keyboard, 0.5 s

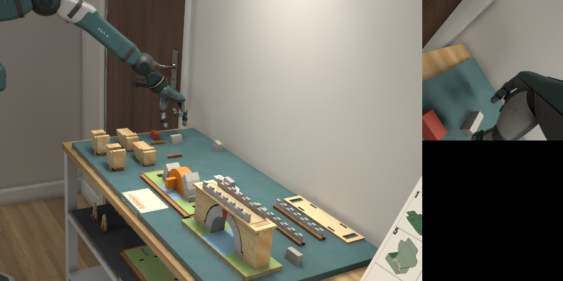R -76 650 1906, 14 97 -21, 81 0 59, 38, tips 15 10 125, 15 84 126, 6 43 74. Base. Camera 732, 2 35 94, 100 -7 0

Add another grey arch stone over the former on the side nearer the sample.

> d3 f22 s4 e1 x1
